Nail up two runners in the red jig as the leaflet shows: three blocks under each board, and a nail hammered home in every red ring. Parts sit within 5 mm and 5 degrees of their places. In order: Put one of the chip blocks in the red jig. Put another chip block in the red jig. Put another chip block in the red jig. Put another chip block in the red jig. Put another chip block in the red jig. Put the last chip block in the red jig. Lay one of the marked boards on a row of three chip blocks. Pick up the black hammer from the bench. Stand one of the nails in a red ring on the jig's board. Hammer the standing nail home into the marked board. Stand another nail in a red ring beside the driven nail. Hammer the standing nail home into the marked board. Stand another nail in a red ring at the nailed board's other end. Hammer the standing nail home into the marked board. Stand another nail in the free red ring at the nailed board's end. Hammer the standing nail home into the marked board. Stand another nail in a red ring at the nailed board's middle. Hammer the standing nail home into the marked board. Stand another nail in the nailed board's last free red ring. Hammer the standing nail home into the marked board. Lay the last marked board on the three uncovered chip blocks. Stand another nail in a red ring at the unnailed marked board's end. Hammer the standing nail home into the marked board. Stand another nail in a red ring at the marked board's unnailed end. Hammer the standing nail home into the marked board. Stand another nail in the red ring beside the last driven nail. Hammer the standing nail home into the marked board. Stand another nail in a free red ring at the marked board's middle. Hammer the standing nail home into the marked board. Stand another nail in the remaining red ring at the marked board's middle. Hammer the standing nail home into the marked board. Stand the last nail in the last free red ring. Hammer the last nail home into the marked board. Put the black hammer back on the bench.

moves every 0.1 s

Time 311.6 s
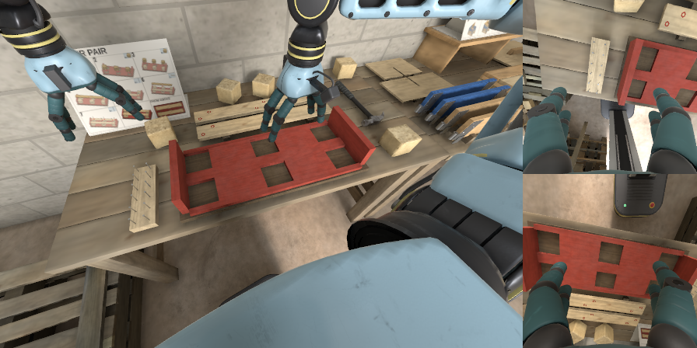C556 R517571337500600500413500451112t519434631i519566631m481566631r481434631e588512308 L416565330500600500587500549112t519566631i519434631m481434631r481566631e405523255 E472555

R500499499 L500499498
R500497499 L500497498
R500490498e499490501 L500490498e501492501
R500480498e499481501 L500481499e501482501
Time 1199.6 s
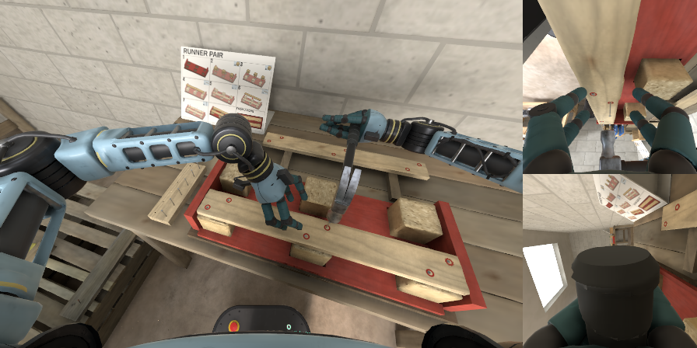C551 R547577365407503537500600492000t519524627i519533641m481517641r481488640e617552274 L518596304555582484528500596060t519538631i519461631m481462631r481538631e413555297 E500550

Ri500440481 L499499499
R499485496493500503500m500490498
R498448492486499510500m500489498
R497441492487498512500m500488498
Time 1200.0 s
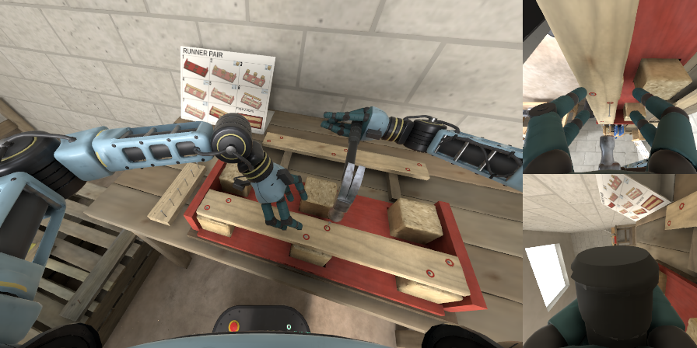C551 R547572364407500537497599490000t519523627i519533641m481516640r481488640e618551272 L518596304555582484528500596060t519538631i519461631m481462631r481538631e412554296 E500550

R493511500508500502500
R491593509530502489500e479542528
R492606511530503487500i500440481m500492498e477546529
R496553505514502493500i500441481m500495499e488523514
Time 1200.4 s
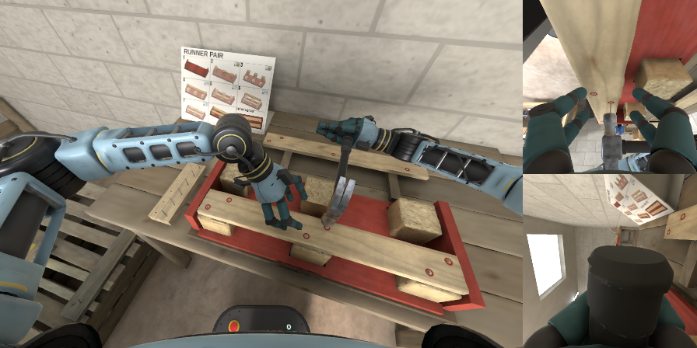C551 R545587366407495536500599512000t519523627i519533641m481507639r481488640e614560278 L518596304555582484528500596060t519538631i519461631m481462631r481538631e413555297 E500550

R501455493484500505500i500440481m500499500e510479491
R505384483464497514500i500441481m500504501r500501500e521451475 Le499500500
R503431488481498508500i500440481m500507501r500502500e510472487
R497539502512501495500i500461493m500498500e489519515
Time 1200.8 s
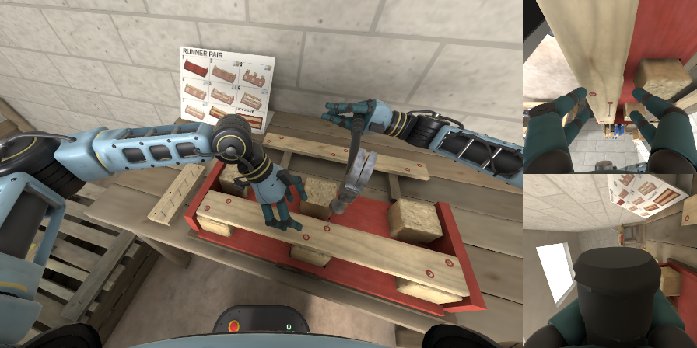C551 R546565364407495536491599490000t519523627i519532641m481514640r481487640e619551272 L518596304556582484528500596060t519538631i519461631m481462631r481538631e413555297 E500550

R493603512528503487500i500463494m500498500r500501500e477545529
R495582511523502490500i500460493m500497499e480537523
R499493499497501500500i500455492e502497499
R504403487471499511500i500452491e519458477 Le499500500
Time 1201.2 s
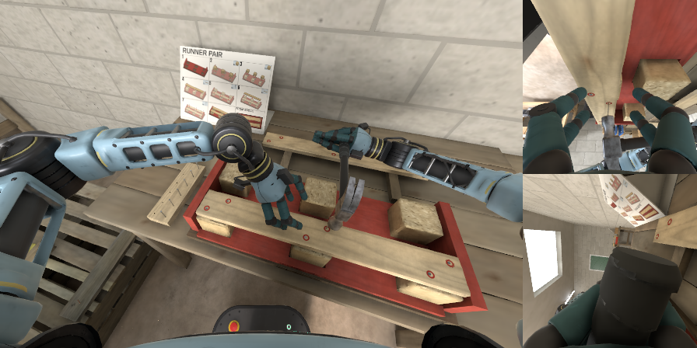C551 R545590366407496536500599510000t519525626i519536641m481511640r481487640e613560277 L518596303555582483528500596060t519538631i519461631m481462631r481538631e412554296 E500550

R504399485471499511500i500450490r500501500e520460477
R499493496500501500500i500447488m500498500e500499501
R493586508524502488500i500459494m500492499e480538525
R494597512527502488500i500457493e477542527
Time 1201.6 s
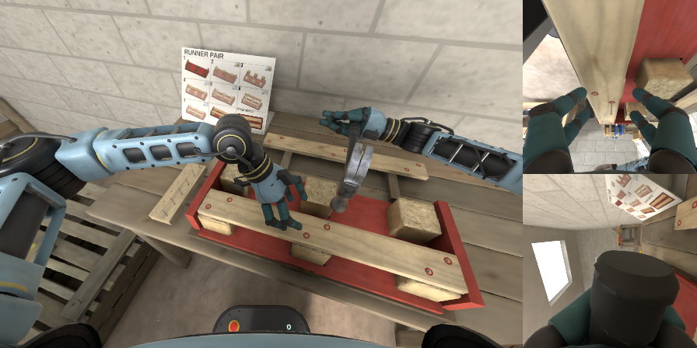C551 R546579366407496536497600503000t519525626i519535641m481511640r481488640e616556277 L518596304556582484528499596060t519538631i519461631m481462631r481538631e413555298 E500550

R498534504509501496500i500453491m500499500e492515509
R503436491481499508500i500450490e514470486
R505383482466498513500i500447489r500501500e521451474
R501449491487499505500i500445487m500502500r500501500e508480491 Le500500500
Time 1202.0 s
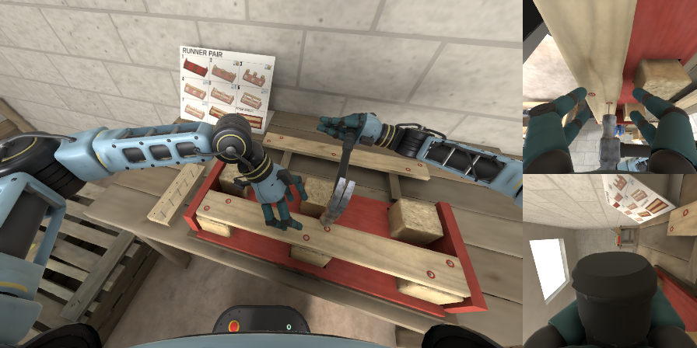C551 R546573365407496536494600496000t519524626i519534641m481519641r481487640e617553273 L518596303555582484528500596060t519538631i519461631m481462631r481538631e412555296 E500550

R495556505516501492500i500444485e485527519
R494604512528503487500i500442484m500493499e476546530
R496569509519502492500i500440482m500497499e484532517
R501472496492500503500i500440482e507488493
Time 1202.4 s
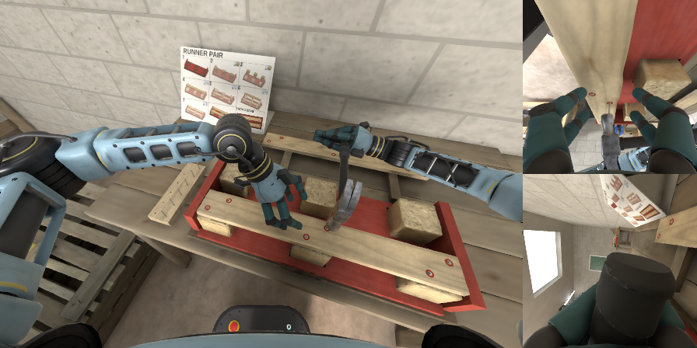C551 R545592367407496536501599513000t519524627i519534641m481511640r481486640e612562278 L518596304555582484528500596060t519538631i519461631m481462631r481538631e413555296 E500550

R504389484467498513500i500439481r500501500e521453475 Le499502500
R503412486476499510500i500440481r500502499e517462481
R498516499506501497500i500446485m500498500r500501500e494509509
R494597510527502487500i500459492r500502499e477543529
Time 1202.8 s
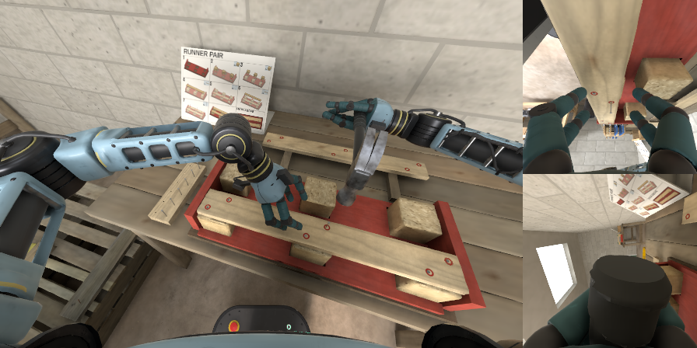C551 R547570365407496536494600494000t519523627i519532641m481513640r481488640e618552275 L518595304556582484528499596060t519538631i519461631m481462631r481538631e413555298 E500550

R495590511525502489500i500456491m500497500e479541524
R498514502504501499500i500453490m500498500e496507505
R503418489475499510500i500449488r500501500e517464481 Le499500500
R504388483467498513500i500447487r500502500e521454475 Le500501500
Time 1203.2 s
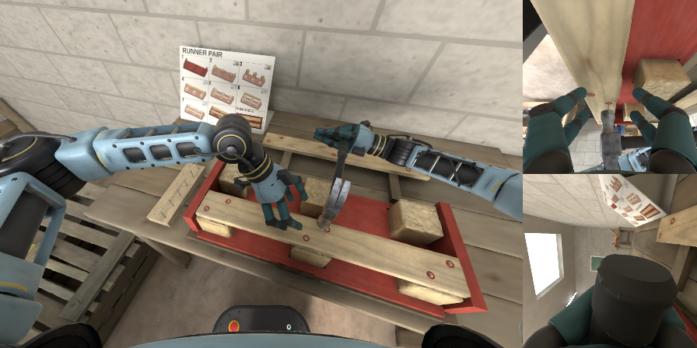C551 R546583366407496536497600504000t519524626i519534641m481512640r481489639e615557275 L518596303555582484528500596060t519538631i519461631m481462631r481538631e412555295 E500550

R500470493493500502500i500444485m500499500r500501500e504489497
R495572507521502490500i500451489m500493499e482533522
R494602513528502487500i500448487m500494499e476545528
R497553507514502494500i500446486m500498499r500499500e487525515
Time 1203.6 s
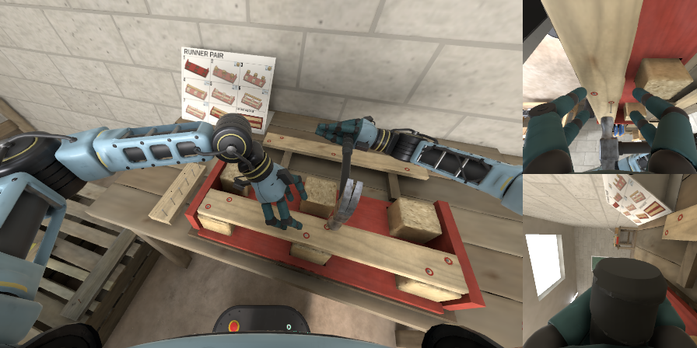C551 R546588367407496536500599512000t519524626i519534641m481512640r481491639e613560279 L518596304555582484528500596060t519538631i519461631m481462631r481538631e413555297 E500550

R501455493486500505500i500443484e511479489
R505384482465498514500i500442483e523450473 Le499500500
R503429488481499508500i500441482e512470486
R497538503512501495500i500450488m500497500e489519513
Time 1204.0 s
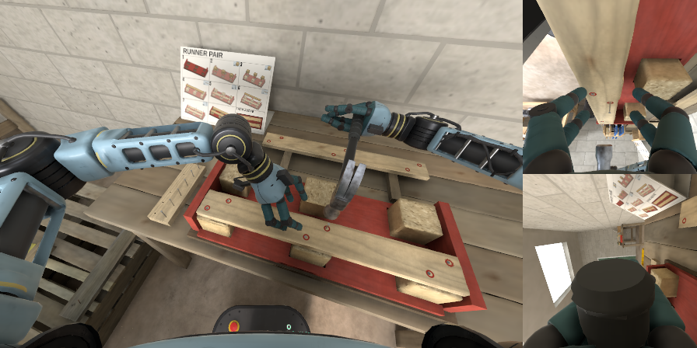C551 R547567364407495536492599492000t519523627i519532641m481516640r481489639e618551273 L518596304556582484528500596060t519538631i519461631m481462631r481538631e413555297 E500550

R493602512528502487500i500455490m500497500e475545531
R495582510522502490500i500453490m500497500r500502500
R500493499497501501500i500449488r500501500
R504402486471498511500i500447487
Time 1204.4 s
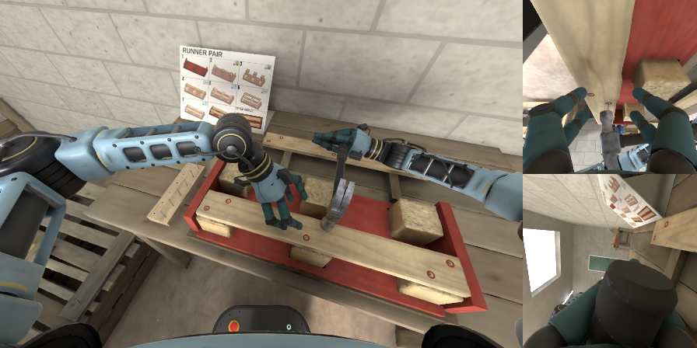C551 R545591367407496537500599512000t519524626i519535641m481511640r481489640e613560277 L518596303555582483528500596060t519538631i519461631m481462631r481538631e412554295 E500550

R504397484471498512500i500444485
R499492496499500500500i500442484m500499500e499498502
R494584509524502489500i500453490m500494499e478536527
R494595513527502488500i500451489m500495499e476541528
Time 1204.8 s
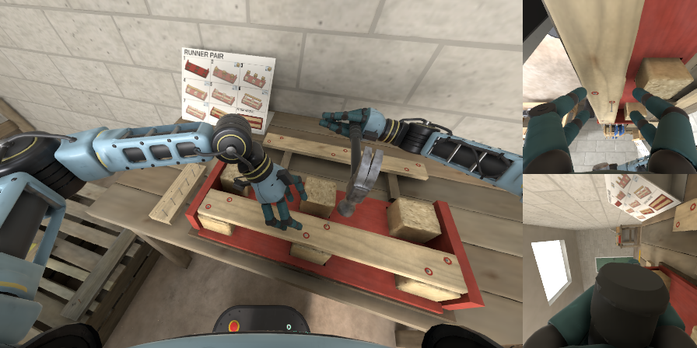C551 R546580367407496536497600504000t519523627i519533641m481513640r481490640e616557278 L518596304556582484528499596060t519538631i519461631m481462631r481538631e413555298 E500550

R497534504509501496500i500448487m500500499e492516509
R502436491480499507500i500445486m500498500e515470485
R505383482466498513500i500443484e523451473 Le500501500
R502448491487500505500i500441483m500499500e509478490
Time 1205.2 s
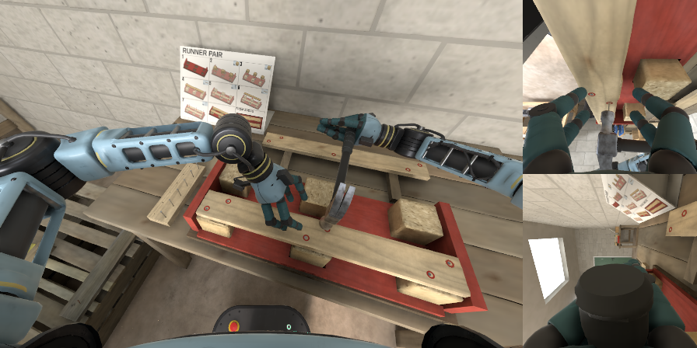C551 R546574365407496536495600497000t519523627i519532641m481519641r481490640e617553274 L518596303555582484528500596060t519538631i519461631m481462631r481538631e412554296 E500550

R495556505517502493500i500458492m500494499e485527518
R493603513528503487500i500456491m500493499e475546531
R495572509i500452489m500498500e482534520
R501503498495501499500i500450489m500496499e502498498
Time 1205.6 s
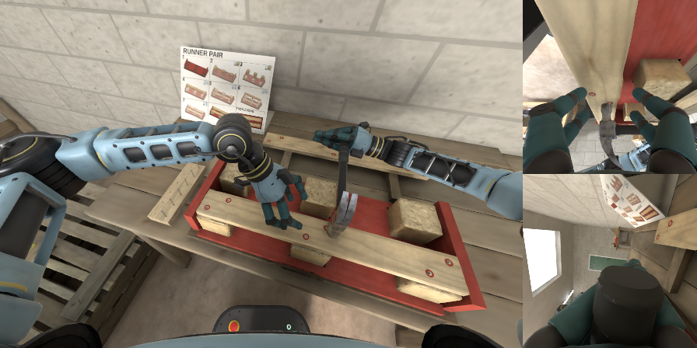C551 R545593367407496536501599515000t519524626i519535641m481511640r481490640e612562279 L518596304555582484528500596060t519538631i519461631m481462631r481538631e413555296 E500550

R505456488475500503500i500446486m500499500
R505450488473501504500i500444486m500502500
R503467493482501503500i500442483
Ri500459492m500494499
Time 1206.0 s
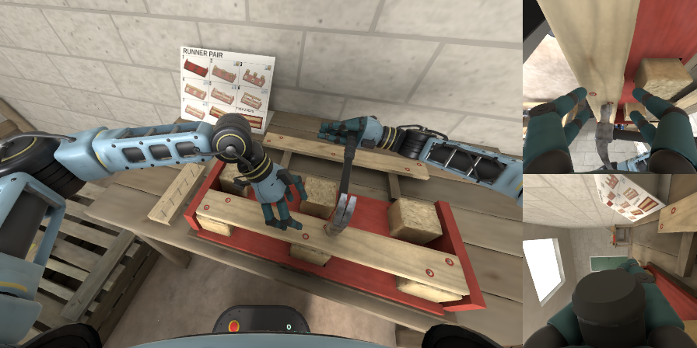C551 R547581365407501535501600499000t519521628i519531641m481527641r481490640e616555275 L518595304555582484528500596060t519538631i519461631m481462631r481538631e412555297 E500550

R498491501i500478498m500487499
Ri500483499m500484499
Ri500483500m500482498
Ri500475499m500485498
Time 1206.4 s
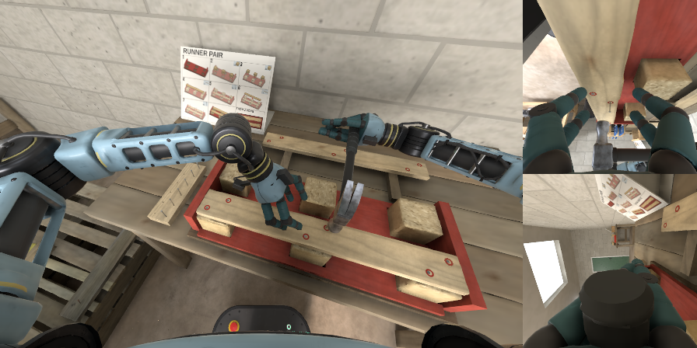C551 R547580365407501536499600495000t519526625i519539641m481521641r481490640e617554274 L518596304556582484528500596060t519538631i519461631m481462631r481538631e413555297 E500550

R499496500492501501500i500471499m500484497
R501462502487500507500i500469499m500483496e501486501
R502425505481500514500i500464497m500482496e501477499
R498472508496500508500t500528468i500461496m500482495e494496510 Le500500500
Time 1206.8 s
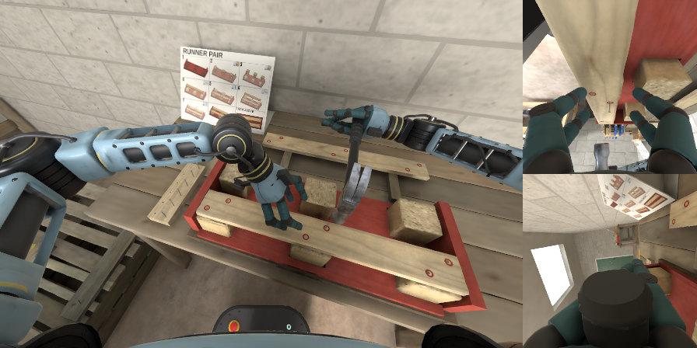C551 R548569366407497536492599487000t519526625i519538641m481513640r481490640e617551273 L518596303555582484528500596060t519538631i519461631m481462631r481538631e412555296 E500550

R492569510522502493500i500458495m500482495e479535527
R491612509531503487500i500457495m500486496e474551529
R494581505522503490500i500452492m500492497e481538520
R500483498493501502500i500449491m500494498e505491496
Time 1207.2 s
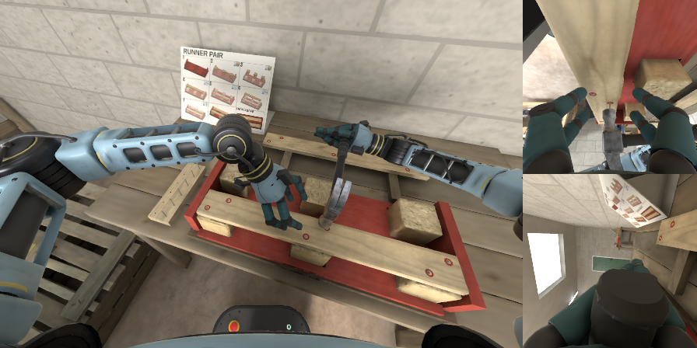C551 R546592369407494536498599512000t519526625i519538641m481500637r481487640e611562280 L518596304555582484528500596060t519538631i519461631m481462631r481538631e413555296 E500550

R506392490466498513500i500447490m500499500e521452478 Le499500500
R505412490474499510500i500446489m500504501e517462483
R498517498505501497500i500453491m500501501e494509508
R492597505525502487500i500457493m500502501e477544525
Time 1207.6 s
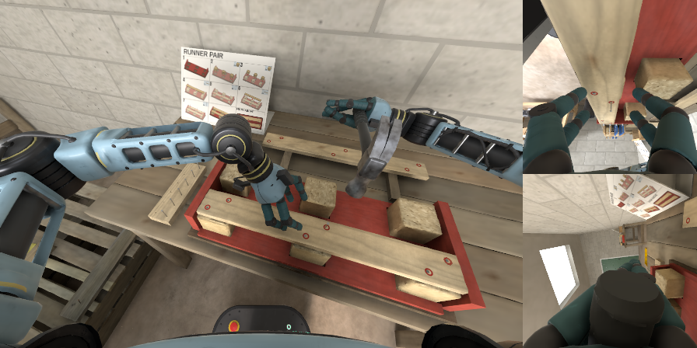C551 R548568368407494537490599490000t519524626i519535641m481505638r481489640e616553277 L518596304556582484528500596060t519538631i519461631m481462631r481538631e413555297 E500550

R493589507524502489500i500454491m500505501e478542523
R499505501500501500500i500451490m500502500e499503502
R505406492471499511500i500448489m500502500e519458481 Le499500500
R506398489470498512500i500445487e520456481
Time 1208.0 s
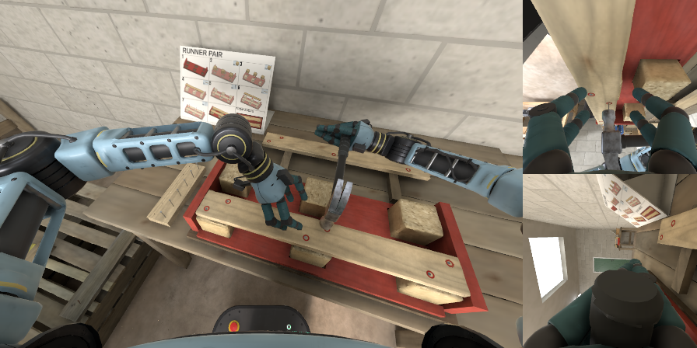C551 R547582369407495537494600500000t519524626i519535641m481512640r481490640e613557277 L518596303555582484528500596060t519538631i519461631m481462631r481538631e412554296 E500550

R499494496499500500500i500444486e499499502
R493584504523502489500i500454491m500496500e479539523
R493593508526502488500i500452490m500497500e477544524
R498524503506501497500i500449488e494512507
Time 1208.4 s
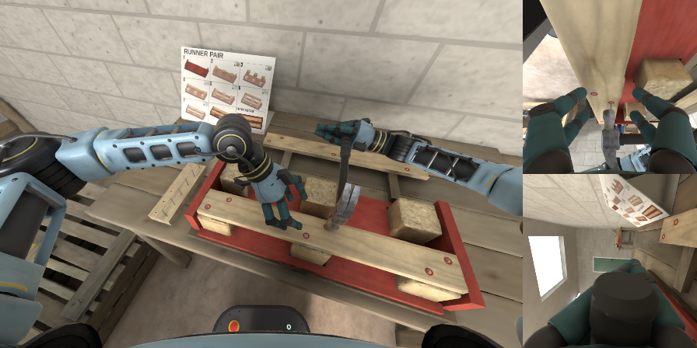C551 R546590370407494536498599510000t519524626i519535641m481512640r481490640e611561281 L518596304555582484528500596060t519538631i519461631m481462631r481538631e413555297 E500550

R504424493476499509500i500446487e516465485 Le499501500
R506389488467498513500i500444485m500499500e521451478 Le500501500
R501470494493500502500i500442483m500501500e504488498
R494572503520502490500i500456492e481535521
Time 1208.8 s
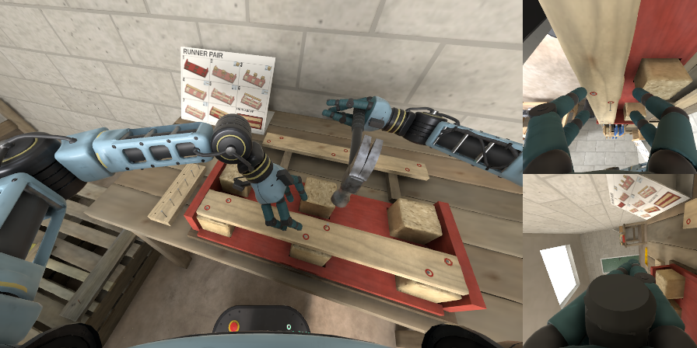C551 R548568369407494537490599490000t519523627i519533641m481515641r481490640e616552277 L518596304556582484528499596060t519538631i519461631m481462631r481538631e413555297 E500550

R493600508527502487500i500455491m500497499e476547525
R496546504512502495500i500451489m500497499e488522513
R503443495482500507500i500448488m500496499e512473489 Le500499501
R506384488465498514500i500446486m500498500e522448477 Le500500500
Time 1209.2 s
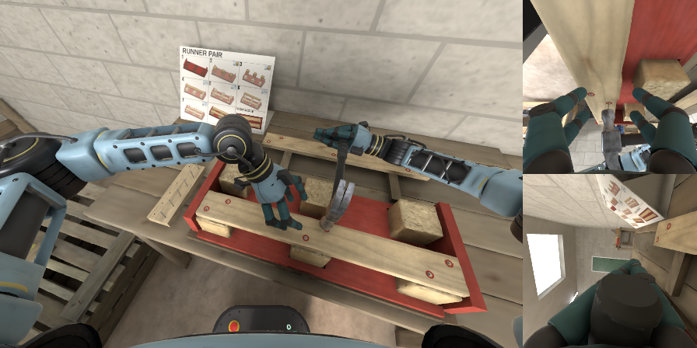C551 R546587369407494536496600505000t519524626i519534641m481511640r481490640e612560279 L518596303555582483528500596060t519538631i519461631m481462631r481538631e412555295 E500550

R502448493486500505500i500443485e510479491
R494556502516502492500i500458492m500491499e484529518 Le500499502
R492602507527503487500i500456492m500495499e475548527
R496564505517502492500i500452490e484530517
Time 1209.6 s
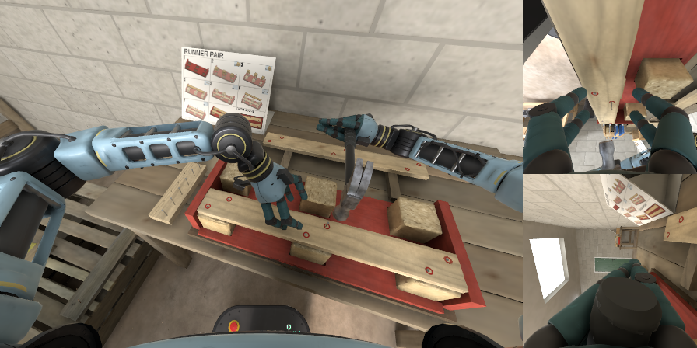C551 R547588370407495536498600508000t519524626i519535641m481511640r481490640e611560281 L518596304555582484528500596060t519538631i519461631m481462631r481538631e413554297 E500550

R502461497488500505500i500449489m500498499e509481493
R506384489465498514500i500446487m500499500e523449478 Le499501500
R503428491480499508500i500443486m500502500e514470486
R496538500511502495500i500443484e488521514
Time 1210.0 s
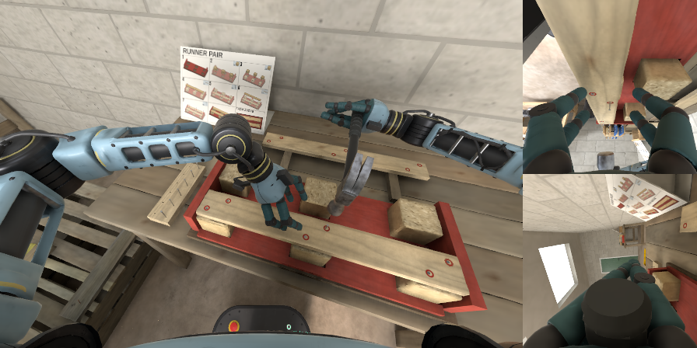C551 R548567369407494537489599490000t519523627i519533641m481517641r481490640e616551276 L518596304556582484528500596060t519538631i519461631m481462631r481538631e413554297 E500550

R493601506527503487500i500441482m500494499e475547527
R495578507521502490500i500440482e480537520
R501483499494500502500i500440481e505492496
R505391491467498513500i500441482e522451479 Le499502500
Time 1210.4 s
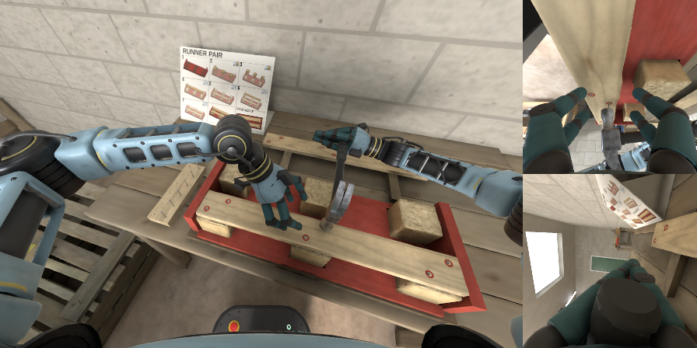C551 R546591370407495536498600509000t519523627i519533641m481511640r481490640e610561280 L518596303555582483528500596060t519538631i519461631m481462631r481538631e412554295 E500550

R504411490475499510500i500440481e518460483
R497516498506501497500i500446485m500495499e494510507
R493596505525503487500i500456490m500491499e476545525
R494588507523502489500i500454490m500496499e477543523
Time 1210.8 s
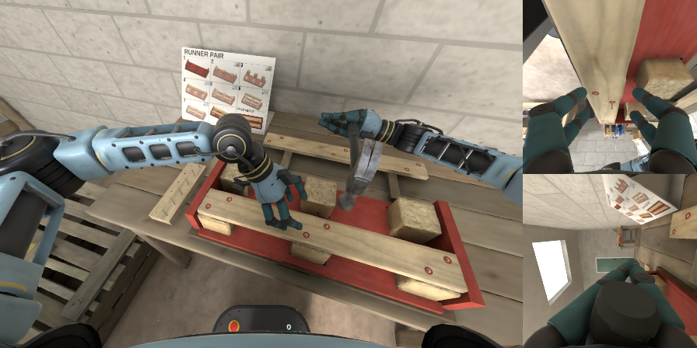C551 R548578371407495537494600499000t519523627i519532641m481513640r481489640e612558282 L518595304556582484528499596060t519538631i519461631m481462631r481538631e413554298 E500550

R500503501500501500500i500450488m500498500e499502503
R505406492471499512500i500447487
R505398489470499512500i500444485m500501500
R499492495499500500500i500443484e499499503
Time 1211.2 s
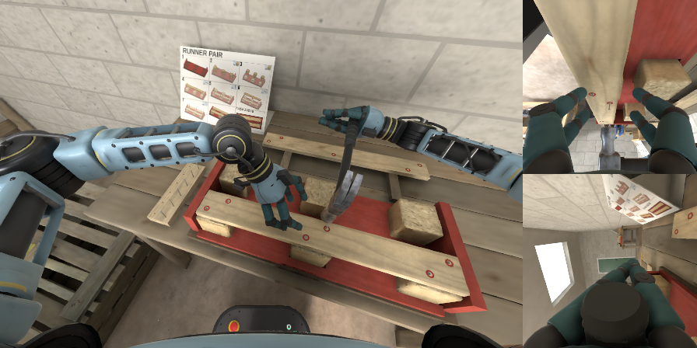C551 R548570369407494537490599492000t519523627i519533641m481518641r481490640e615553276 L518596303555582484528500596060t519538631i519461631m481462631r481538631e412554296 E500550

R493584504523502489500i500441482m500491499e477539525
R493595508526502488500m500495499e475544526
R498526503506501497500i500440481m500498499e493513508
R504423494476499509500i500441482e518463485
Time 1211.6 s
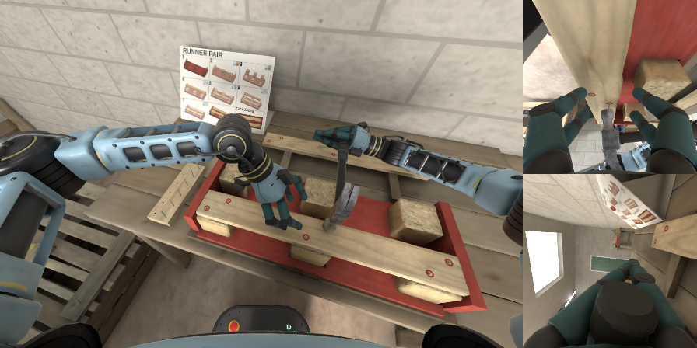C551 R546592371407495536499599511000t519523627i519533641m481510640r481490640e609562281 L518596303555582483528500596060t519538631i519461631m481462631r481538631e412554296 E500550

R506388488467499513500i500440481e523451477
R500470494493501503500i500441482e505489497
R493572503520502491500i500458491m500496500e480536521
R493600507526502487500i500455490m500495500e474547527
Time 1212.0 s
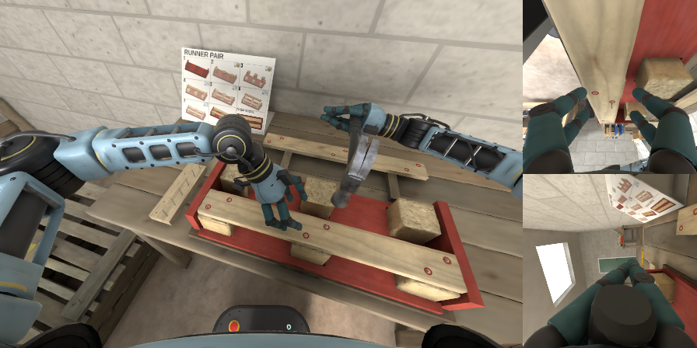C551 R548579371407494537494600501000t519523627i519532641m481512640r481490640e613557281 L518596304556582484528499596060t519538631i519461631m481462631r481538631e413554298 E500550

R497559504512502493500i500452488m500498500e486526514
R501492494487501500500i500448488e507488496
R504458487471500503500i500445485e517469488
R504457488474500503500i500443484m500501500e515471487
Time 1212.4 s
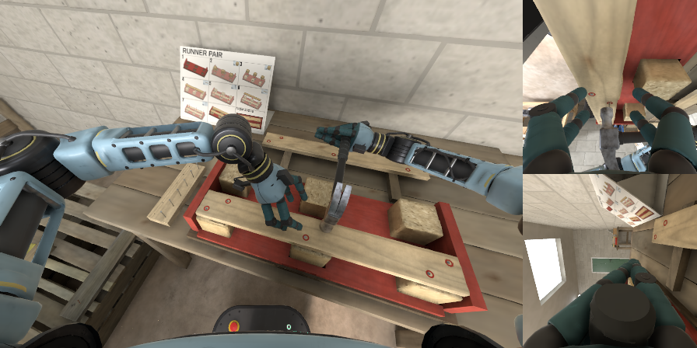C551 R547590370407497537498600503000t519524626i519534641m481511640r481490640e612558279 L518596303555582484528500596060t519538631i519461631m481462631r481538631e412554296 E500550

R502476494i500441482e506485495
Ri500440481m500493499e499495502
Rm500493499
Rm500490498
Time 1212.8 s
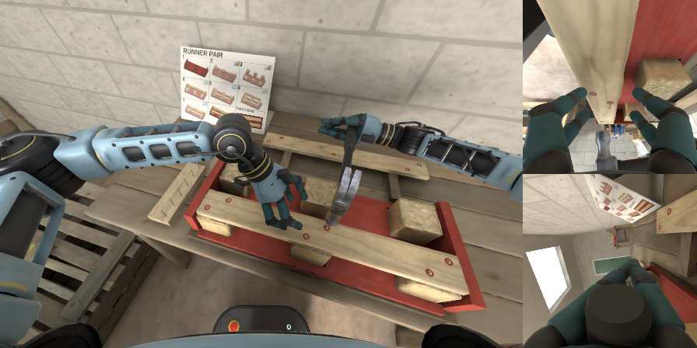C551 R548582369407502537497599488000t519523627i519533641m481518641r481490640e614554278 L518596304555582484528500596060t519538631i519461631m481462631r481538631e413554296 E500550

R499494498m500489498
R500479502496499503500m500488497
R504453507492498507500m500491498
R512398514473497515500m500492498e495463507
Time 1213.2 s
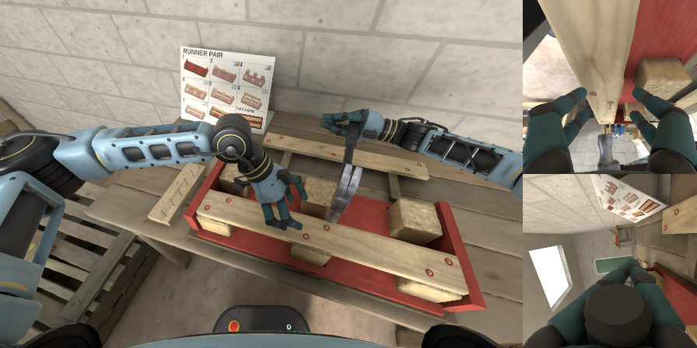C551 R549576370407499536494599489000t519523627i519533641m481513640r481490640e614553278 L518596304555582484528500596060t519538631i519461631m481462631r481538631e412554297 E500550

R516367515458496519500m500487497e492449506
R505443504478498508500m500485496e496476504
R488563490514502492500m500489498e499525503 Le502501500
R476661482545505480500e495567507
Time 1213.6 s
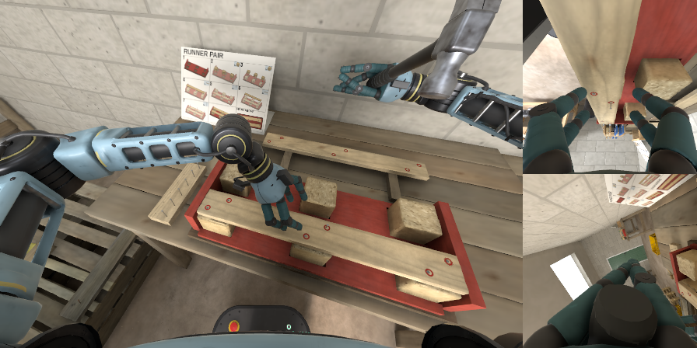C551 R552550373406497534484592464000t519523627i519533641m481505638r481490640e614545279 L518596304556582484528500596060t519538631i519461631m481462631r481538631e413554297 E500550

R474685480556506476500m500504502e482585513
R486591488528504487500m500506502e491542506
R503459500485500504500i500445484e507480495
R519352511454497518500i500443482m500502500e515433490 Le500499500
